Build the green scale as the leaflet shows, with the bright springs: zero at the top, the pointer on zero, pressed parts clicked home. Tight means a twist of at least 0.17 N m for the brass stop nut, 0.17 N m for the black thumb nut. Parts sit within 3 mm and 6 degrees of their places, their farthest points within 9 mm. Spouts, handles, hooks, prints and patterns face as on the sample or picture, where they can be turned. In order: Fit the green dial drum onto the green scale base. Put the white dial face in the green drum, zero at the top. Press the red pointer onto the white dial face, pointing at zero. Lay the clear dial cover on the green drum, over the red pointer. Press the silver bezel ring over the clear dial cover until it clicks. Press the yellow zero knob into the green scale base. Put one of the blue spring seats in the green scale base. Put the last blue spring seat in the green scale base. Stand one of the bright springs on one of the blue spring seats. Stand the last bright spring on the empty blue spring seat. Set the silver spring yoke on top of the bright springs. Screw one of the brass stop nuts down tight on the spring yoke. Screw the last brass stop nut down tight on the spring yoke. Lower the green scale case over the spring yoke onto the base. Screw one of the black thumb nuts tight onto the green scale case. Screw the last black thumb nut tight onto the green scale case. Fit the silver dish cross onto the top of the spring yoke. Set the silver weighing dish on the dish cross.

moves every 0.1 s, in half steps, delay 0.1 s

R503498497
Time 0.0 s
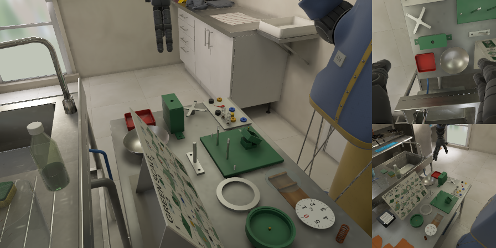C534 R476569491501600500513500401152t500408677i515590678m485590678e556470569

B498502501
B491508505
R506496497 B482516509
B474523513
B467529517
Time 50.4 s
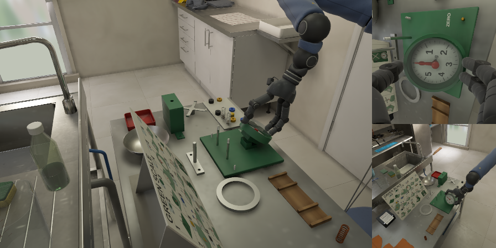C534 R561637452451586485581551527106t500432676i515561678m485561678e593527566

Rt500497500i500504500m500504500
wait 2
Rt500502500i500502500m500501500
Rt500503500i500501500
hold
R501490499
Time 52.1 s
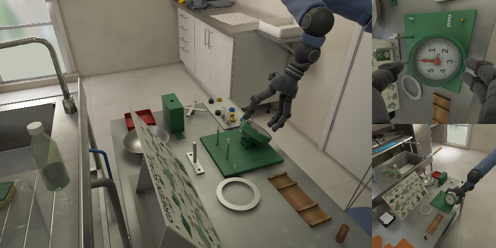C534 R562632452451586485581551527110t500433676i515565678m485565678e594525567

R527522508498498509500
R530526511498500509500
R523524507497500506500e501524511
R510520501e501520511
R503516500e502518510
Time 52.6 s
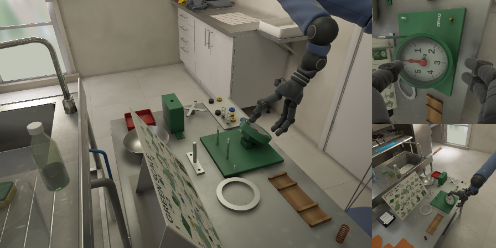C534 R568639454446583482578556527110t500433676i515565678m485565678e593530568

R507510501
R514506494500498500500e503488497
R516502482499496499500e506436473
R513498482e513398458
R505494494e526390459
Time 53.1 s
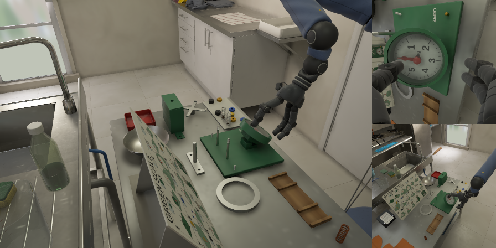C534 R570642453447583481578556528110t500433676i515565678m485565678e593524564

R498488511501502499500e539388465
R495484520e541414478
R499490510500502500500e521464497
R501496501
R501498499
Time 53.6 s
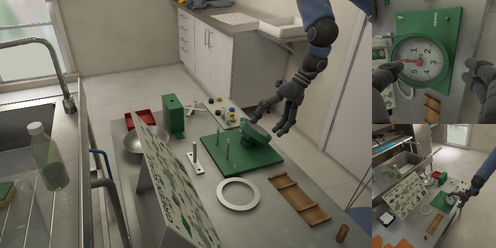C534 R569640455446583482578556527110t500433676i515565678m485565678e600498553

hold
hold
hold
hold
R501480499501500499500t500496500i500504500m500504500e507514525
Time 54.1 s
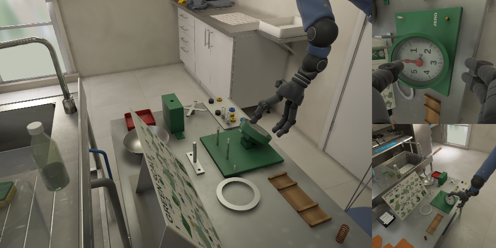C534 R569640455447583482578556527110t500433676i515565678m485565678e600498553

R500460494503500497500t500488500i500512500m500513500e512520540
R493444481503500494500t500485500i500515500m500515500e509520535
R484438464504500490500e497520516
R472454445505500488500t500494500e474526487
R461476430506500487500m500502500e454532459
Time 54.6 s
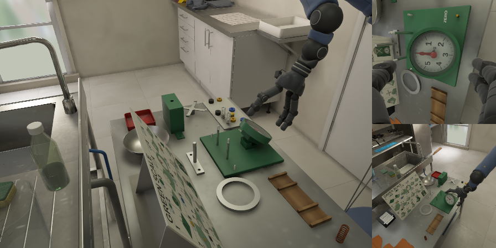C534 R565627448453587484582549528140t500418676i515580678m485580678e599502556

R455494419506500484500e450518433
R453498412505500483500
R451500408506500481500
R451502408507500480500
R450500406507500480500e465500396
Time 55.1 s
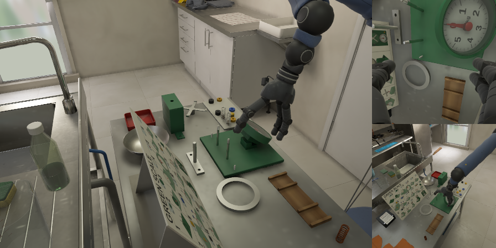C534 R552628424470595491590531531141t500417676i515581678m485581678e586502531

R448502408507500480500e467504393
R451508411506500481500e467514393
R451518411506500481500
R456538417505500483500
R462558428505500483500
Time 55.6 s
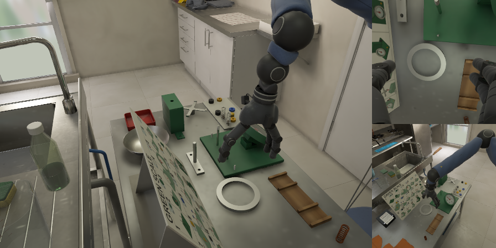C534 R539634400490599498594510532141t500417676i515581678m485581678e577507500

R473574452505500486500
R483582471504500490500e474558439
R492568488503500494500
R500546497501500496500
R503520500
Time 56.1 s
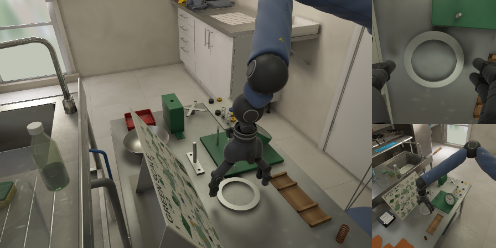C534 R534652392501600502595499532141t500417676i515581678m485581678e571519485

hold
hold
R503508497499500501500
R503520497
R501522499499500501500
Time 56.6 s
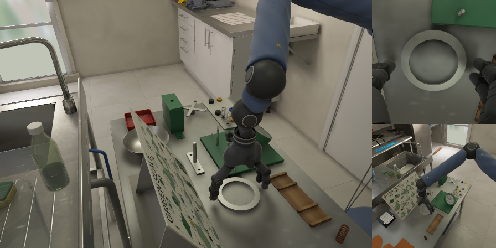C534 R534656392501600501595499533141t500417676i515581678m485581678e570522485

R500516500
R503508500
hold
Rt500501500
hold
Rt500506500i500495500m500495500
hold
Ri500494500m500494500
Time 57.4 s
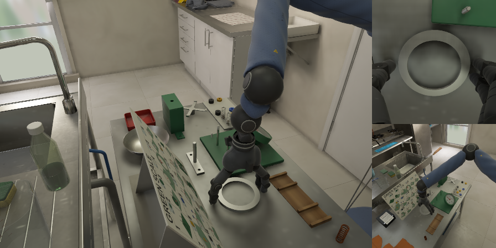C534 R534658392501600501595499533138t500419676i515580678m485580678e570523485

Rt500503500i500494500m500494500
Rt500503500i500494500m500494500
Ri500493501m500493501
Rt500503501i500493501m500493501
Rt500504501i500493501m500493501
Rt500499501i500498501
Rt500500501i500498501m500498501
Rt500509502i500492502m500493502
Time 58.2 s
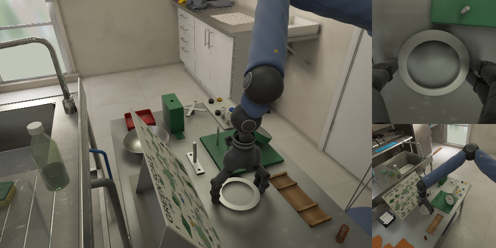C534 R534658392501600501595499532128t500422677i515573678m485573677e570523485

Rt500518502i500486502m500487502
R503500500t500524502i500481502m500482502
R503484500499502504500m500482502
R503464500i500480501m500481501
R507436504498500509500m500482501e514462518
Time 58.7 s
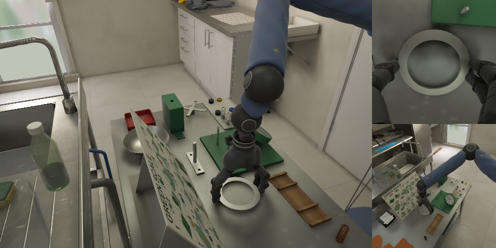C534 R534657392500600500595500532124t500425677i515572678m485571678e570523485

R512418511498498511500t500522501e520448532
R517408520496500513500e522446547
R521410530495500514500e526448561
R528418544495500517500e528450576
R537430558495500517500e530458589
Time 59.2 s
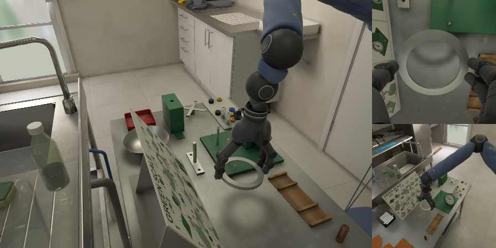C534 R537634398487599496594513532123t500424677i515570678m485570678e578505502

R543444569494500519500e532468599
R545460576494500519500e532478605
R547474583494500519500e532490605
R550484585494500519500e532498605
R551494584495500517500e531508600
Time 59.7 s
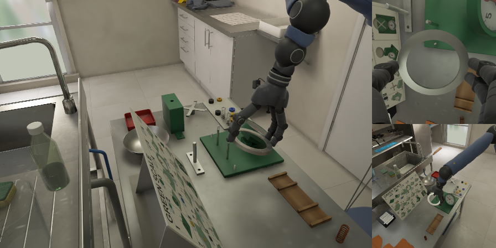C534 R548622419469594490589533530123t500424677i515570678m485570678e588499530

R551496584495500517500e534514603
R551500587495500517500e537520606
R551500587495500517500
R545506578495500514500e525560603
R536516567498500511500e516574595
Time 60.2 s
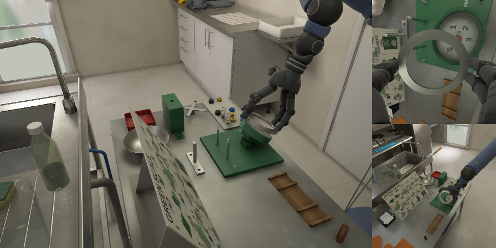C534 R561622442453587484582550528123t500424677i515570678m485570678e597506558

R518536551498500509500e509570567
R506550532498500509500e501558541
R501550514499502507500e490550520
R496538502e485550514
R499520499500500503500e492540515
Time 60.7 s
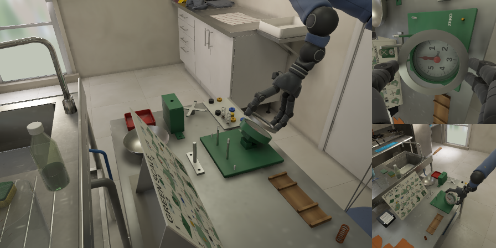C534 R564633452446582482578557527123t500424677i515571678m485570678e596521567

hold
hold
hold
hold
hold
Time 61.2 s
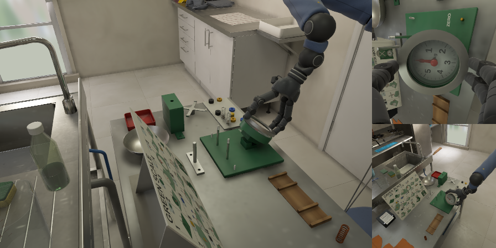C534 R564635453445582482577558527123t500424677i515571678m485570678e596522567

R500498497
hold
hold
hold
R501502496
R500508494500500497500
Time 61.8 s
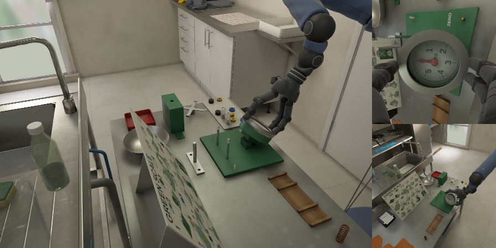C534 R563635452445582482577558527123t500424677i515571678m485570678e595523566

R498510496
R497506497
R497504497
R499502499
R500500497
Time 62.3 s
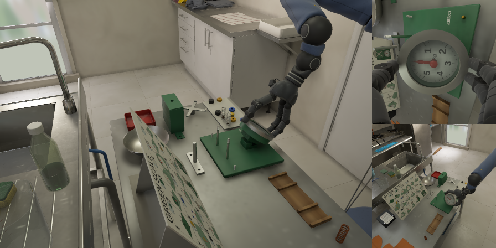C534 R562638452447583482578556526123t500424677i515571678m485570678e594525566

R501498499
hold
hold
Rt500528502i500479501m500480501
R500504497t500539501i500471501m500472501
R497508497t500540500i500470501m500471501
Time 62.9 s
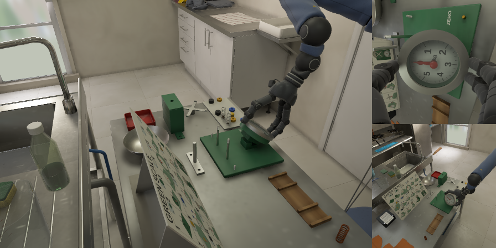C534 R562638452447583482578556527123t500425677i515571678m485570678e594525566

R496512496t500542499i500468500m500469500
R496514496
R493516496
hold
R493516496
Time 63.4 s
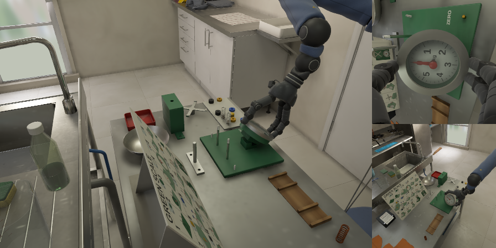C534 R562639452447583482578556527122t500425676i515570678m485569678e594526566

hold
R491516495
R491516495
hold
R491518498
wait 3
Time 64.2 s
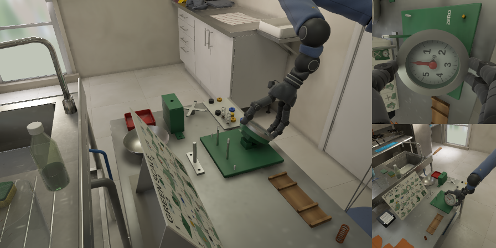C534 R562639451447583482578556527123t500424676i515570677m485569678e594526566

R497508497t500521502i500484501m500484501
R501500499t500501500i500500501m500500501
R501500499t500499500i500502500m500502500
Rt500498500i500503500m500503500
Rt500497500i500503500m500503500
R504496498t500494500i500507500m500507500
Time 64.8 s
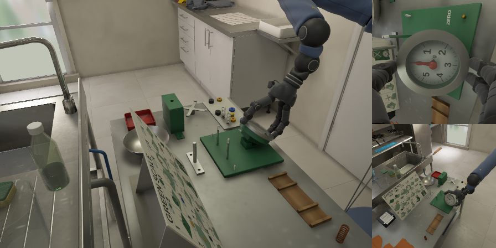C534 R561639451447583482578556527129t500421676i515573677m485572678e594526566

R510490501t500496500m500507500
R514482502t500500501m500505500
R514478502i500501500m500501500
R514480502t500503501
R508488500
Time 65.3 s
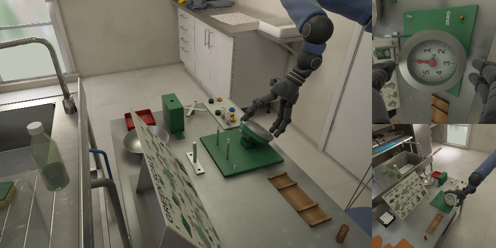C534 R564636452447582481578557527138t500419676i515579678m485579678e595524567

R504494498
hold
hold
R504492498t500508500i500490500m500491500
R506486500t500511500i500487500m500487500
R507480501t500511500i500487500m500487500
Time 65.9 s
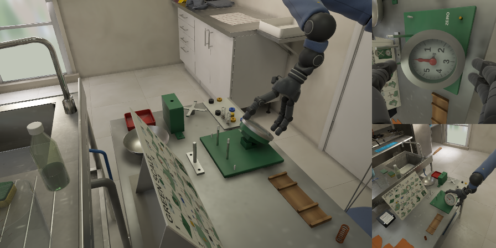C534 R564635452447582481578557526133t500421677i515577678m485577678e596523567

R506476505501500499500t500507500i500487500m500487500e516492518
R503478511503498497500t500505500i500487500m500487500
R498484514501498496500t500505500i500487501m500487501
R491492519501498496500t500507500i500487501m500487501
R488498522503498494500t500509500i500487496m500488496
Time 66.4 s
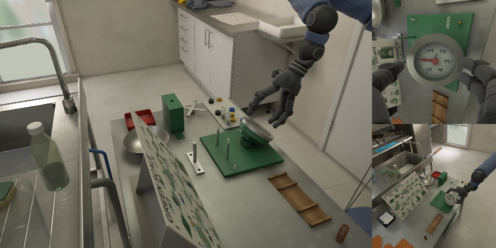C534 R565630455448584482579555528100t500434677i515556678m485556678e600522572

R484502526503498494500t500510500i500488492m500488492
R480504531503498494500t500510500i500488485m500488485
R479506535504496493500t500509500i500489486m500488486e528528544
R475508540504496490500t500511495i500490490m500489490e531526544
R472508543505494488500t500512489i500490495m500490495
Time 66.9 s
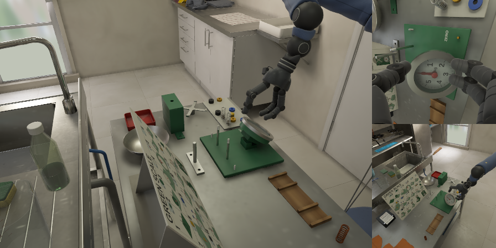C534 R559632464455588483582548532063t500449677i515534663m485534663e607529584

R472508543505494488500t500512485i500492498m500492498
R471508541506494487500t500512486
R471508541508496488500t500510492i500497500
R471506541508496488500t500508496
R474506541506494487500t500506499e511508512
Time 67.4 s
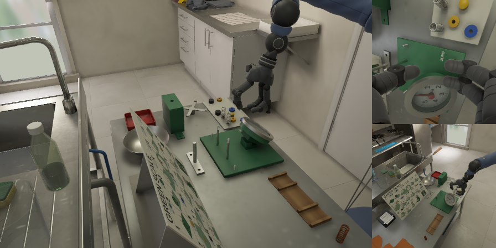C534 R551635476467593486585536538035t500468659i515525660m485525660e611534590

R472508543506494487500t500505500e508506510
R472508543508494488500e502506504
R472508543508494488500e499504499
R472506540508494488500
R471506541508496488500
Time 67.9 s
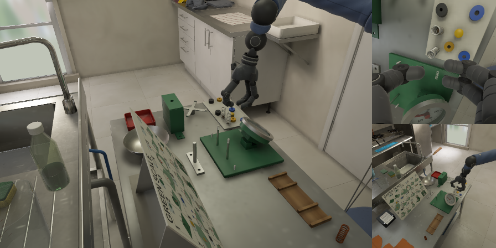C534 R543638489480597489586522545029t500474659i515525660m485525660e612534590

R472508543509496490500
R472508543508494491500
R474508541507494490500e489494488
R477508538507496490500
R476506532507496493500
